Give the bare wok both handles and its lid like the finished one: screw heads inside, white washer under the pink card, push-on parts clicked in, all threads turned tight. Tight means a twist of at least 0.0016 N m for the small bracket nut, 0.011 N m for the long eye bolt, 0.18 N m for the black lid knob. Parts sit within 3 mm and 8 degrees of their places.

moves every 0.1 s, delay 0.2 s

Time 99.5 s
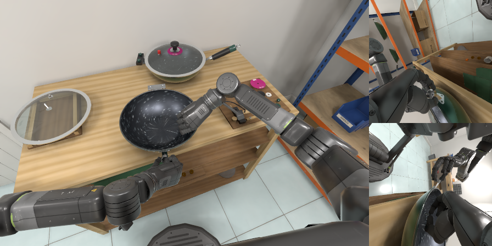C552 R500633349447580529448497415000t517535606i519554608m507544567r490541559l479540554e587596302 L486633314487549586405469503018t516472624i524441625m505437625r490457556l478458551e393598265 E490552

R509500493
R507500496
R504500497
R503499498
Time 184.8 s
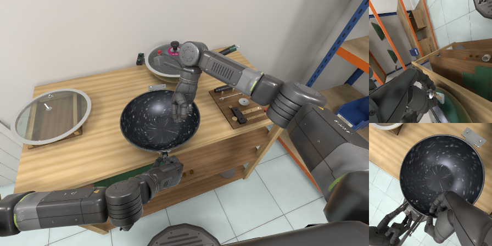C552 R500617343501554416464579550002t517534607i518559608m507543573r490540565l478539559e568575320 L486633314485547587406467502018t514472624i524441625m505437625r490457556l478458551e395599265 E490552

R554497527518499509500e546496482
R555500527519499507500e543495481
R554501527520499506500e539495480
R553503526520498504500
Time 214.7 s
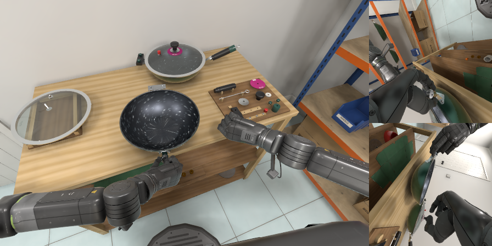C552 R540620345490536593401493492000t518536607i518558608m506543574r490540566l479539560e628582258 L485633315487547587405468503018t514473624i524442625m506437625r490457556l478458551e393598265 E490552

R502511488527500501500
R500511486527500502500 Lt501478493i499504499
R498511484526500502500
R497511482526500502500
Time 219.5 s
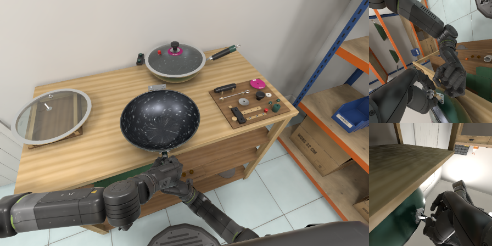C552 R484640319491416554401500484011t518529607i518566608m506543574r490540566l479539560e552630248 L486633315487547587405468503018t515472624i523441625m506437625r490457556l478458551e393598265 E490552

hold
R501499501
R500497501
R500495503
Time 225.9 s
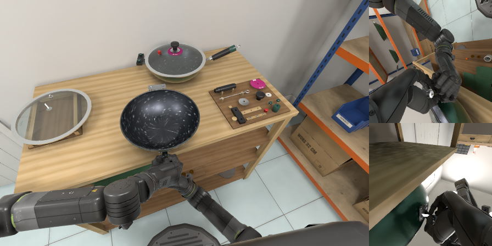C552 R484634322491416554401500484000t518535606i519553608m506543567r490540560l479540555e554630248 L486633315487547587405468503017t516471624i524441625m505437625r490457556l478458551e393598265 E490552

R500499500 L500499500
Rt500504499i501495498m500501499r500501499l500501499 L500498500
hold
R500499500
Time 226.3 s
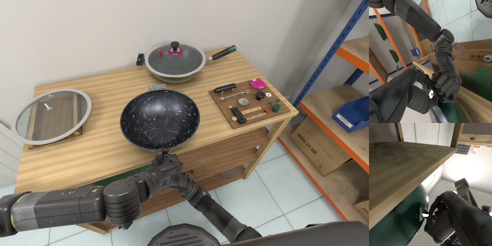C552 R484634322491416554401500484000t518535606i519553608m506544565r490541558l478541553e554630248 L486633315487547587405468503017t515472624i524441625m505437625r490457556l478458551e393598265 E490552

R500498500 L500498499
hold
R501499500
hold
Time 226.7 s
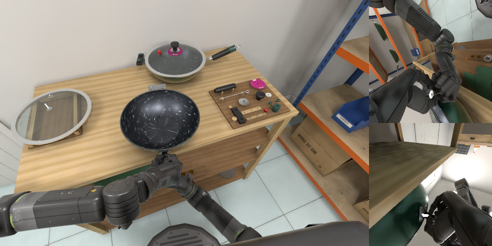C552 R484634322491416554401500484000t518535607i520553609m506544564r490541558l478541552e554630247 L485633315487547587405468503017t515472624i524442625m505437625r490457556l478458551e393598265 E490552

hold
L501499500
hold
hold
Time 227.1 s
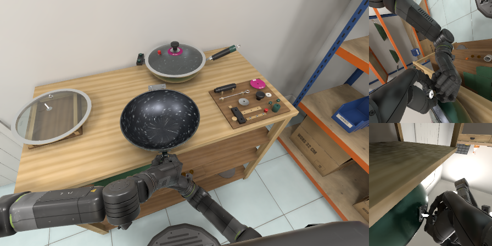C552 R484634322491416554401500484000t518535607i520553609m506544564r490541558l478541552e554630247 L485633315487547587405468503017t515472624i524442625m505437625r490457556l478458551e393598265 E490552

hold
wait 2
R500499501 L500499501
hold
R500499501 L500499501
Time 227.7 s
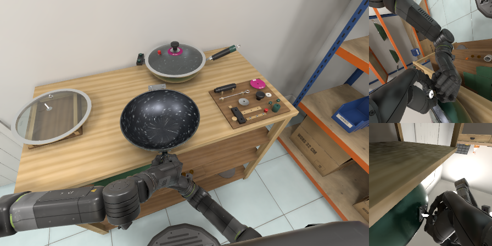C552 R484634322491416554401500484000t518535607i520553609m506544564r490541558l478541552e554630247 L485632315487547587405468503017t515472624i524442625m505437625r490457556l478458551e393598265 E490552

R500500501
hold
R500499501
hold
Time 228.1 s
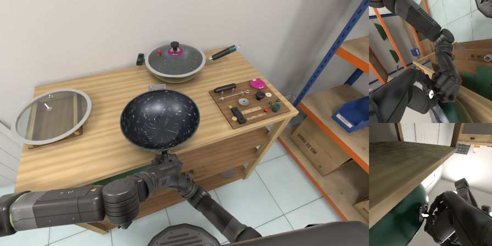C552 R484634322491416554401500484000t518535607i520553609m506544564r490541558l478541552e554630248 L485632316487547587405468503017t515472624i524442625m505437625r490457556l478458551e393598265 E490552

hold
hold
hold
hold
Lt499489497i499502499m501509496
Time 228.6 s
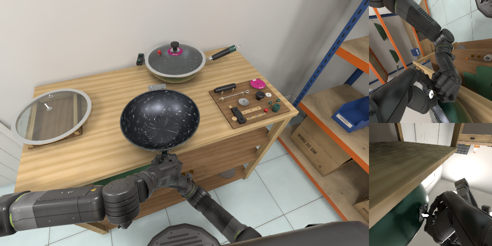C552 R483634322491416554401500484000t518535607i520553609m506544564r490541558l478541552e554630248 L485632316487547587405468503017t515472624i524442625m505437625r490457556l478458551e393598265 E490552

Lt501500500i500501500m500501500
Lt500501500i500499500m500499500
Lt500501500i500498500m499498500
Lt499501500i500497500m500498500
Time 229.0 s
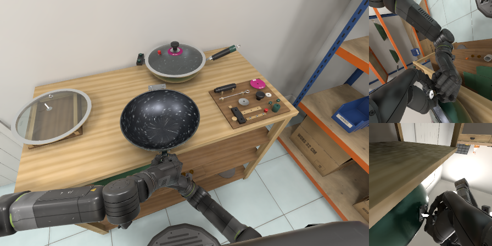C552 R483634322491416554401500484000t518535607i520553609m506544564r490541558l478541552e554630248 L485632316487547587405468503020t515474624i524441625m505436625r490457556l478458551e393598265 E490552

Lt500502500i500497500m500497500
Lt500507500i500489501m500492500r500501504l500501503
Lt500507500i500488501m501492500r500501503
Lt500504500r500502506l501502506
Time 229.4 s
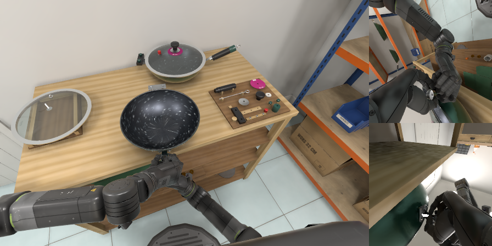C552 R483634322491416554401500484000t518535607i520553609m506544564r490541558l478541552e554630248 L485632315487547587405468503026t515476624i524438625m505433625r490457556l478458551e393598265 E490552

Lm501498500r500501504l500501504
Lt500499500r500500504l500500503
Li499499500r500500503l500500502
hold
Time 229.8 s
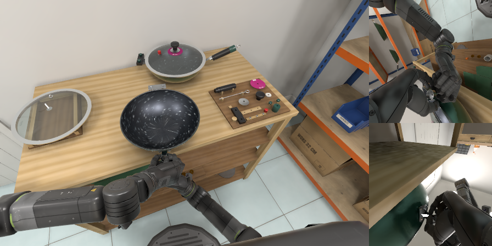C552 R483634322491416554401500484000t518535607i520553609m506544564r490541558l478541552e554630248 L485632315487547587405468503040t515481624i524427626m506426625r490459562l478460557e393598265 E490552

Lr500500502l501500501
Lr500500502l501500501
Lr500501501
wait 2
R500500501
hold
R501500501
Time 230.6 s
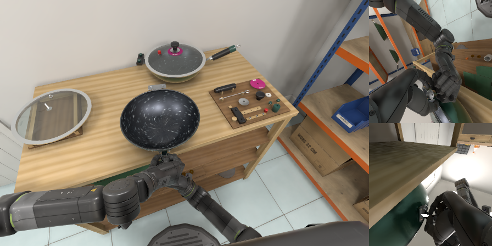C552 R483634322491416554401500484000t518535607i520553609m506544564r490541558l478541552e554630248 L485632315487547587405468503039t515481624i523426626m506426625r490460566l479460559e393598265 E490552

R501500501
hold
R500500501
hold
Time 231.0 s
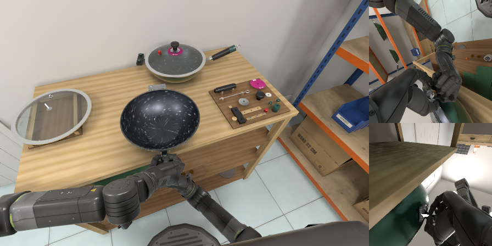C552 R483634322491416554401500484000t518535607i520553609m506544564r490541558l478541552e553630248 L485632315487547587405468503039t515481624i523426626m506426625r490460566l479460559e393598265 E490552

hold
hold
hold
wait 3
Ri500495496r500501499
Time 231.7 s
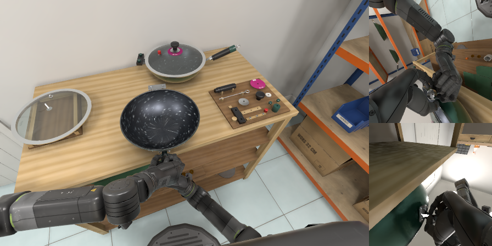C552 R483634322491416554401500484000t518535607i520553609m506544564r490541558l478541552e553630248 L485632316487547587405468503039t515481624i523426626m506426625r490460566l479460559e393598265 E490552

hold
L501499499
Rt500502499i501496497m500500501r500500501 L501497496
Rm500500502r500500502l501499501 L502492490
Ri501497498m500500503l501499502 L503486485
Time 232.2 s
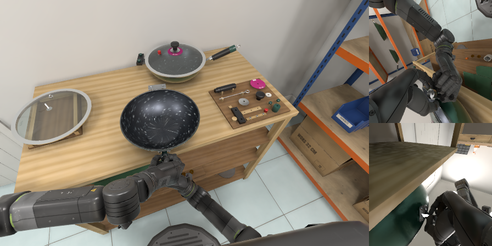C552 R483634322491416554401500484000t518535607i519553608m506544564r490542557l478541552e553630248 L485632315487547587405468503039t515481624i523426626m506426625r490460566l479460559e393598265 E490552

Rr500500502 L503482484498497498500
R501500501 L503481488496492495500
L502484494494487493500
L501489498492483491500
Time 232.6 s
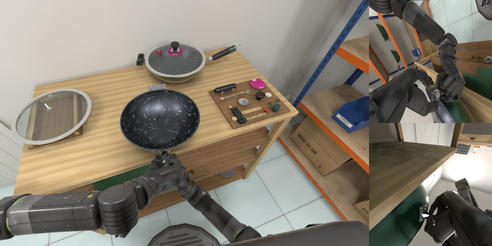C552 R483634322491416554401500484000t518535606i519553608m506544567r490542560l479540554e553630248 L486626309485549586404470501039t515481624i523426626m506426625r490460566l479460559e395599265 E490552

L501492501491481489500
L500494502491481489500
L500494502491481489500e516511503
L500493502491482489500e516509503
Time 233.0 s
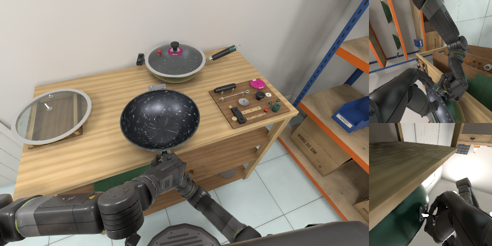C552 R483634322491416554401500484000t518535606i519553608m506544567r490542560l479540554e553630248 L486623308475559577403481483040t515481624i523426626m506426625r490460566l479460559e400604265 E490552

L500493503491482490500
Ri500496497 L499494502491482490500
L499494502491481489500
L499494502491481489500
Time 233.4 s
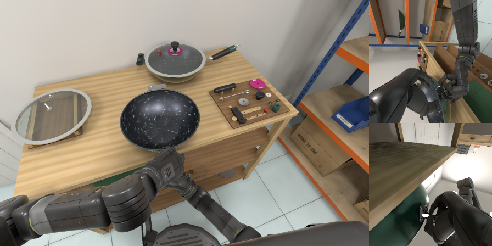C552 R483634322491416554401500484000t518535606i519553608m506544567r490542560l479540554e553630248 L485621308467573560409492460040t515481624i523426626m506426625r490460566l479460559e406608266 E490552

L499494502492483490500
L499495502493487493500
L499497502496492496500
hold
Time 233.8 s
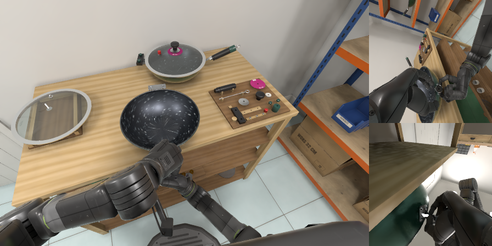C552 R483634322491416554401500484000t518535606i519553608m506544567r490542560l479540554e553630248 L485619308466585540422499437040t515481624i523426626m506426625r490460566l479460559e414613265 E490552

hold
hold
Rr500500499 Lt500501500i500498500m500499500
Lt500508501i500491501m500495501r500501505l500501501
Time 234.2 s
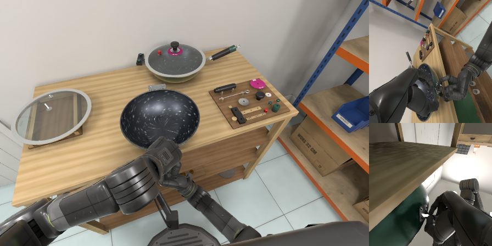C552 R483634322491416554401500484000t518535606i519553608m506544567r490542560l479540554e553630248 L484618308467588535427499432040t515481624i523426626m506426625r490460566l479460559e416614265 E490552

Lt500519501i499480501m500484501r499499525l501503515
Lt500526500i498474499m499475501r496473550l499491538
Lt500523497i498482498m498475499r497442548l493458546
Li499489497r499442527l491438527
Lr501466506l495450504
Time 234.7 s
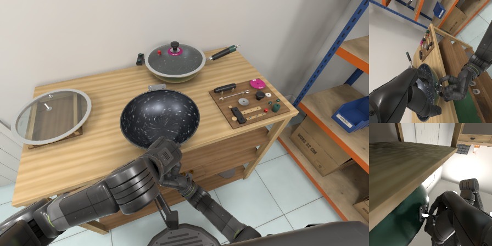C552 R483634322491416554401500484000t518535606i519553608m506544567r490542559l479540554e553630248 L484618308467588535427499432077t515499626i522405627m506410627r489457596l480463578e416614265 E490552

Lr501484498l499474493
Lm500499500r500491498l500490495
hold
hold
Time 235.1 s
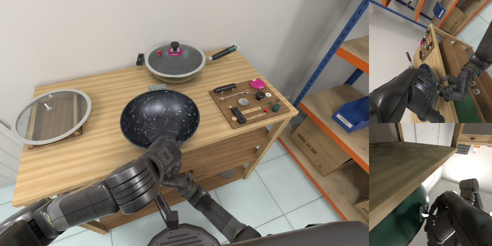C552 R483634322491416554401500484000t518535606i519553608m506544567r490542559l479540554e553630248 L484618308467588535427499432096t515512623i521397625m504394625r488397623l472398604e416614265 E490552

Ll500498499
hold
hold
L500500502498497498500t500491502i500501501m500503500r500503500l500503501
L500500505496493496500t500486502i500507500m500508500r500508500l501507504
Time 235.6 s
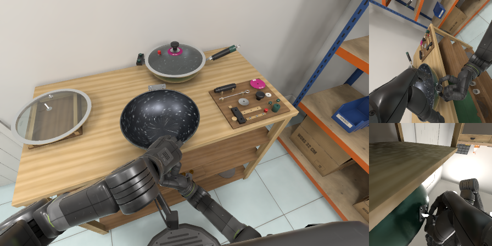C552 R483634322491416554401500484000t518535606i519553608m506544567r490542559l479540554e553630248 L484618308467588535427499432096t515512623i521397625m504394626r488393622l472396602e416614265 E490552

L501500509494488493500t500484501i500511500m500511500r500512500l501507504
L501500511493485491500t500489500i500511500m500511500r500512500
L500501512492484490500t500496500i500504500m500511500r500511500l500507503
L500502512492484490500t500498500i500505500m500505500r500505500
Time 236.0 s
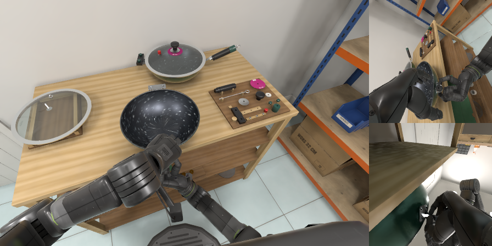C552 R483634322491416554401500484000t518535606i519553608m506544567r490542559l479540554e553630248 L485619309469591527433500425080t515499625i521405626m504402626r488402622l472402605e418615265 E490552

L500502512492483490500m500504500r500503500l500504502e511502504
L500501511492483491500t500494500i500501500m500499500e503495511
L500501512492483491500t501500500i500501500m500502500e497490514
L499501512492484491500t500501500e498492511
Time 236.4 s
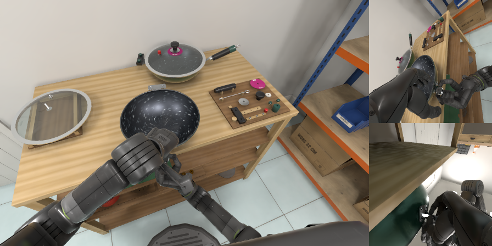C552 R483634322491416554401500484000t518535606i519553608m506544567r490542559l479540554e553630248 L485620313478597510453498412067t515494624i521412625m504411626r488411622l473409609e424617265 E490552

L499502512492484490500e497493509
L499502511492484490500e499495507
Rt500503499m500500499l500500499 L499502512492483491500e497493508
L499502511492484491500e499495506
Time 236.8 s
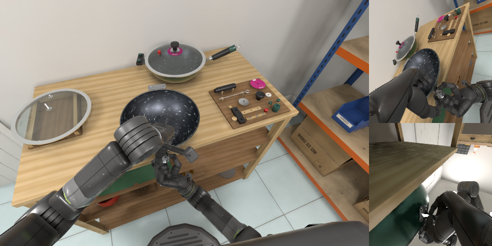C552 R483634322491416554401500484000t518535606i519553608m506544567r490542559l479540554e553630248 L485621318493599492477491403065t515493624i521413625m504413626r488412622l473410609e423613271 E490552

Ri501495497 L499501509494487492500e497495505
Rm500500499r500500499 L500501506496491494500e495495505
L500500503498495497500e495495504
Rm500500499l500501499 L500499501
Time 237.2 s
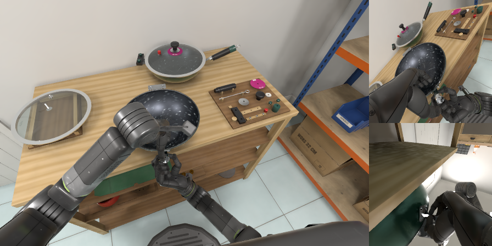C552 R483634322491416554401500484000t518535606i519553608m506544566r490542559l478540553e553630248 L485622321507598483495483402065t515493624i521413625m504413626r488412622l473410609e422611273 E490552

hold
Rm500500499r499501499
hold
hold
